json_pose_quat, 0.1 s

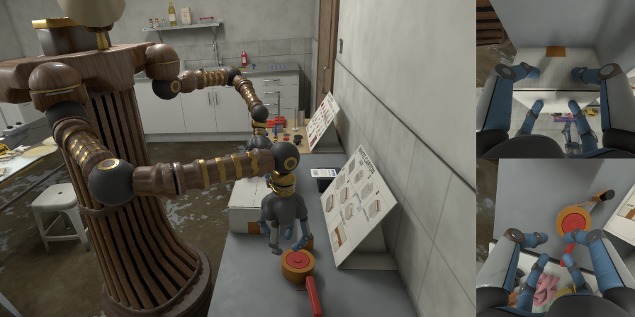R 798 -129 921, -1 1 -100, 100 -1 -1, 49, tips 0 -35 179, 35 0 179, 0 34 179, -34 0 179. L 517 274 881, 19 -49 -85, 44 81 -37, 89, tips 0 55 179, 55 0 179, -1 -54 178, -55 -1 179. Base. Camera 1067 -781 1544, -47 77 -43, 87 49 -7
{"right": {"position": [0.798, -0.129, 0.921], "rotation": [0.007, -0.709, -0.705, 0.002], "gripper": 0.049, "thumb": [0.000, -0.035, 0.179], "index": [0.035, 0.000, 0.179], "middle": [0.000, 0.034, 0.179], "ring": [-0.034, 0.000, 0.179]}, "left": {"position": [0.517, 0.274, 0.881], "rotation": [0.148, 0.200, 0.941, -0.230], "gripper": 0.089, "thumb": [0.000, 0.055, 0.179], "index": [0.055, 0.000, 0.179], "middle": [-0.001, -0.054, 0.178], "ring": [-0.055, -0.001, 0.179]}, "base": [0.000, 0.000, 0.000]}

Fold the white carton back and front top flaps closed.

{"right": {"position": [0.841, -0.143, 0.902], "rotation": [0.000, -0.751, -0.660, -0.001], "thumb": [0.000, -0.034, 0.179], "index": [0.034, 0.000, 0.179], "middle": [0.000, 0.035, 0.179], "ring": [-0.035, 0.000, 0.179]}, "left": {"position": [0.517, 0.273, 0.875], "rotation": [0.141, 0.201, 0.944, -0.219], "gripper": 0.095, "index": [0.055, 0.000, 0.178], "middle": [0.004, -0.059, 0.181], "ring": [-0.053, 0.001, 0.179]}}
